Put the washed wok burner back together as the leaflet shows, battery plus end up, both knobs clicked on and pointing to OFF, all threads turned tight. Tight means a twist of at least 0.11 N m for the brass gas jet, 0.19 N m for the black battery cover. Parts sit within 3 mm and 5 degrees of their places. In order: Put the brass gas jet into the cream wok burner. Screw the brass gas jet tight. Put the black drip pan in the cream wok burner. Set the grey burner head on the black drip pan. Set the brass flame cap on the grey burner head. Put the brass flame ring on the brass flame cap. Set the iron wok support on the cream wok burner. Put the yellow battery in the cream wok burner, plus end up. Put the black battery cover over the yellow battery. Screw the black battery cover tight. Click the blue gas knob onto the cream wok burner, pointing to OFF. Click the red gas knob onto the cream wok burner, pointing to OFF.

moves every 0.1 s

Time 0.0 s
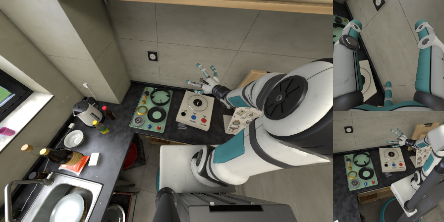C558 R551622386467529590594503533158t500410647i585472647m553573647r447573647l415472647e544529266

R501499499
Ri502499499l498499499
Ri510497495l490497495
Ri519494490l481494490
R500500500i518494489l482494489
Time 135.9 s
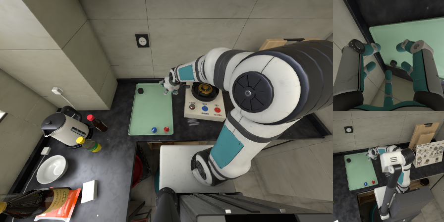C558 R498644390483584551410507457065t500459647i538488646m524533647r476533647l461487646e537531280

R445509524507481496500
R446516523505482495500
R447522522503482494500
R448527520501481493500
R449529518501481492500
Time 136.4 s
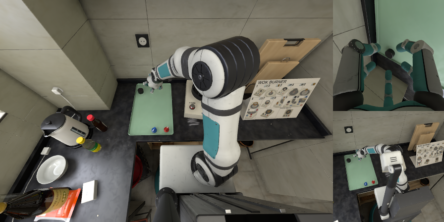C558 R472652401475583551429519433065t500459647i538488646m524533647r476533647l461487646e523540299

R451528516501480491500
R455526513501479490500
R465520509501482491500
R476514506501486494500
R488506503501492497500
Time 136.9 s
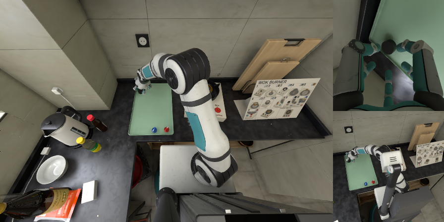C558 R449665408473587542460530413065t500459647i538488646m524533647r476533647l461487646e511552312

hold
R501499499
hold
R500500501499500499500t500502500i499500500m499498500r501498500l501501500
R496504507492500495500i498501500m498497499r502497499l503501500
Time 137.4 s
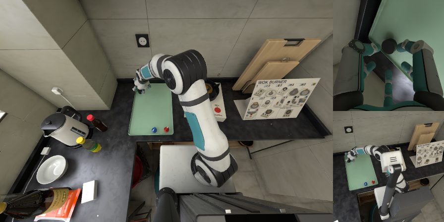C558 R446667409473587541465531411064t500460647i538488646m524532647r476532647l461487646e509554314

R492509512485500490500t500507498i490503497m493491497r507491496l510504497
R492512513483500489500t500501500i500500501m499500500r501499500l501500500
R493511511486500491500i501500501m501502501r499502501
R495510509488500492500t500497501r497504502
R495511508489500492500
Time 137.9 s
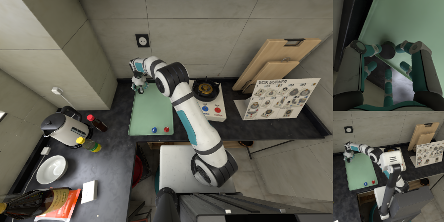C558 R443673415489598516469512406059t500462646i536489646m522530646r478530646l464488646e501573326

R494513508489500492500m501501500
R495518507490500494500
R497521505493500496500
R500518502497500498500
R500511500
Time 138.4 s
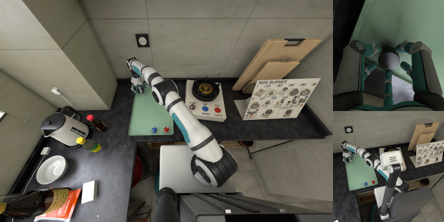C559 R441682418500600500470500405061t500461647i536489647m522531646r478531647l464488646e496598334

R501504499500500500500
hold
R501499499
hold
Rt500502500i498500500m499499500r501498500l501501500
Rt500505500i495501500m498496500r503496500l504502500
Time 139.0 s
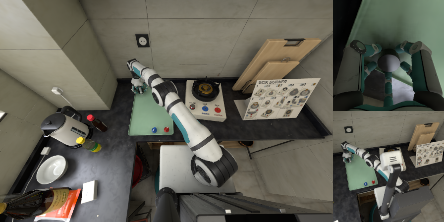C558 R441685418500600500470500405059t500463647i535489647m522531646r478530647l464488646e496600334

Rr503496500
Rt500505500i495502500m498496500r503496500l504501500
Rt500505500i495502500m497496500r503496500l504501500
Rt500505500i495502500r503496500l504501500
Rt500502500i500500499m499500500r500500499l504501500
Ri498501499m499499500r502498499l501500500
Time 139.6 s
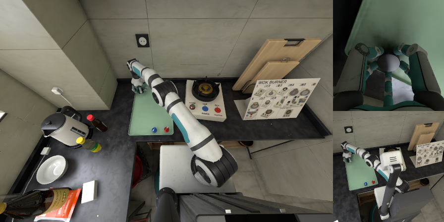C558 R441684418500600500470500405049t500469647i530490647m520527647r480527647l470490647e496600334

Rt500510496i485505494m491488495r510487494l512504495
Rt500519491i474509487m484478487r517477487l524508488
R501497499t500524487i467511481m480472481r521472480l531510482
R501491499i468511481m481473481
R503483500501499501500
R509472503504495502500l529509483
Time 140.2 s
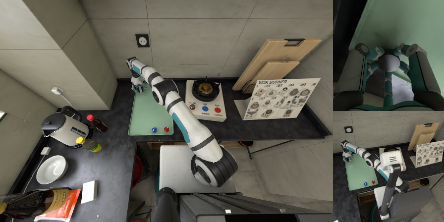C559 R441680418499600501471501404044t500471646i528491646m518525646r482525646l472491646e496597334

R516466506507492504500
R521466506510493505500
R525470504512495506500
R527472503513496506500
R531475502515497506500
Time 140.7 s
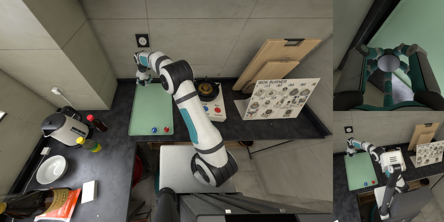C558 R453664422488597522481519404044t500471646i528491646m518525646r482525646l472491646e506569326

R535478500517498507500
R538478497519498507500m482472482r521473481l529510483
R545480492519499505500
R554482487518499504500
R559487483513501501500
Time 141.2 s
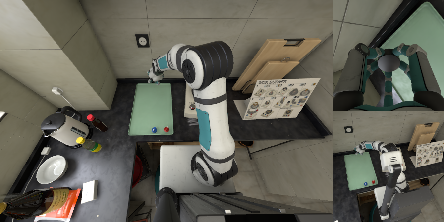C558 R477653420478583552480548415044t500471646i528490646m518525646r482525646l472491646e522546310

R560492479507503498500
R557498476501503496500
R556501474497504496500
R555503471493504495500
R554504468489504494500
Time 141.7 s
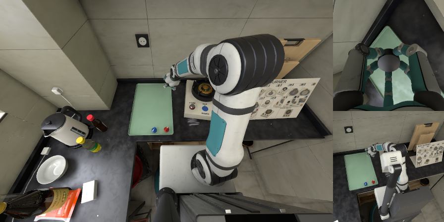C558 R507653406487585551478547415044t500471646i528490646m518525646r482525646l472491646e534537297

R552505465486505494500i469512481m482472481
R550505463485505495500
R547503460484505495500
R544502457482504496500
R541501454481504496500
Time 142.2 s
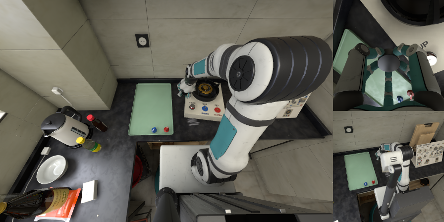C558 R532656384497597525474524406044t500471646i528490646m518525646r482525646l472491646e540533288

R538500453480503497500
R531499457482502498500
R524500464485500499500
R514507477490499499500
R506515490495499499500
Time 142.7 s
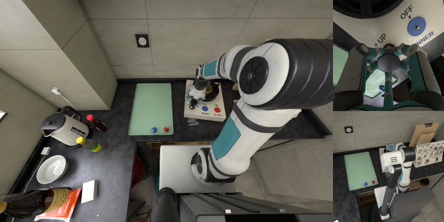C558 R545658365500600501473501404044t500471646i528490646m518525646r482525646l472491646e543532284

R501513498
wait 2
R501499499
Rt500522489i470513482m483471481
hold
R501500499
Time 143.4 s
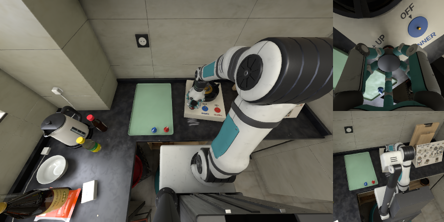C558 R545661365500600500473500404044t500471646i528491646m518525646r482525646l472491646e543532287

R501502499500500501500
R501503500
R500504500
R500505499
R501505499
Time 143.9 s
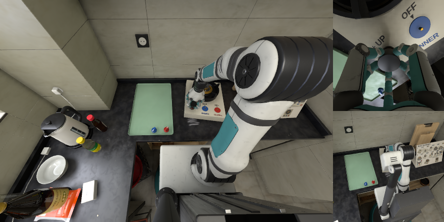C558 R545663365500600500473500404044t500471646i528491646m518525646r482525646l472491646e543533289

R501505499
R501505499
R500505499
R500504499
R501504499
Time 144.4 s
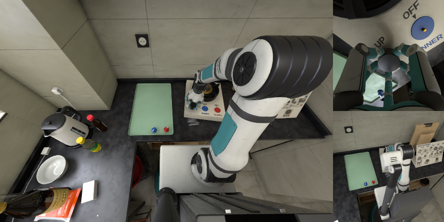C558 R545666365500600500473500404044t500471646i528491646m518525646r482525646l472491646e543534291

R501505499
hold
R501499499
hold
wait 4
R501500499500509500500
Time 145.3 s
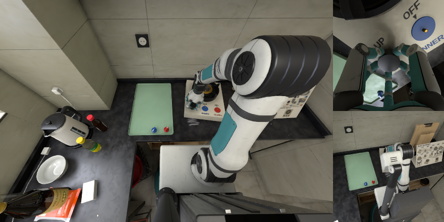C558 R545667365500600500473500404044t500471646i528491646m519525646r482525646l472491646e544534291

R501500499500521500500
R501500499501535500500i470514482
R501500499501547500500
R501500499500553501500
R501500499500554501500
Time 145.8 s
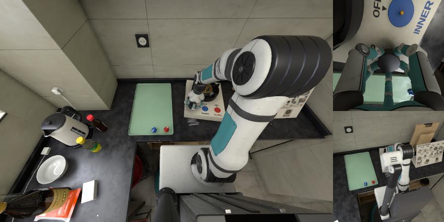C558 R545667365500600500418500443044t500471646i528491646m519525646r482525646l472491646e544534291

R501500499500552500500
R501500498500551500500
R501500498501551500500r520473482l529508483
R501500498501551500500
R501500499500551500500
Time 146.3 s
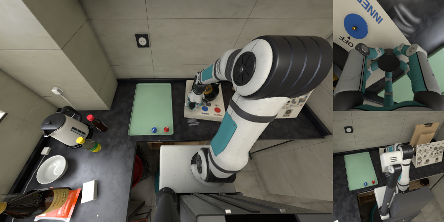C558 R545667365500600501407500536044t500471646i528491646m519525646r482525646l472491646e544534291

R501500499500551501500
R501500498500551500500
R500500498500551500500
R500500499500551500500
R500500499501551500500
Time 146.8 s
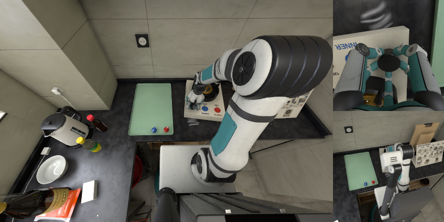C558 R545667365500600500475500597044t500471646i528491646m519525646r482525646l472491646e543534291

R500500499501551500500
R500500499500551500500
R500500499500551500500
R500500499500551500500
R500500499500551501500
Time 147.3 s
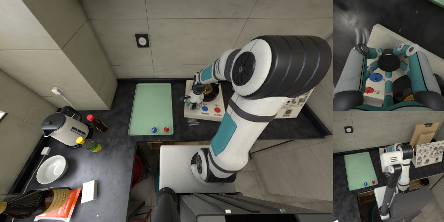C558 R545667365501600500565499576044t500471646i528491646m519525646r482525646l472491646e543534291

R500500499500552501500i471515482m482471480r519473482
R500500499500553500500
R500500499500554500500
R500500499500554500500
R501500500500554500500
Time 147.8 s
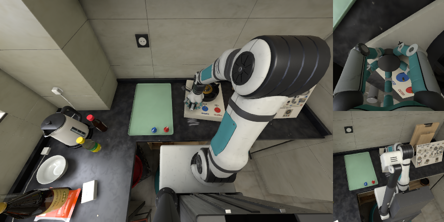C558 R545667365500600500600500497044t500471646i529491646m518525646r482525646l472491646e543534291

R501500500500553500500
R501500499500553500500
R501500499500554501500
R501500499501554501500
R501500499500545500500
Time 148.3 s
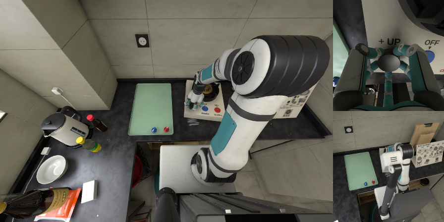C558 R545667365500600500551500414044t500471646i529491646m518525646r482525646l472491646e543534292

R501499499500524500500
R500499499500507500500
hold
hold
Rt500513494i481509491m489481490r513483491l518506491
Rt500502499i496502499m498496499r502497499l503501499
